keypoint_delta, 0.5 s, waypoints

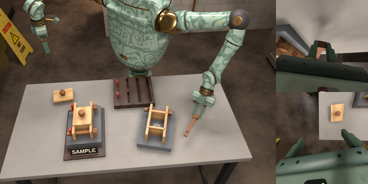R -478 798 1072, 0 100 0, 33 0 -94, 110. L 304 1042 794, -27 85 -45, 85 -1 -52, 25. Base. Camera 1968, 0 74 68, 100 0 0

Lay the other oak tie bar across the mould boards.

R500501501 L510480420432500546488500534 B500500499
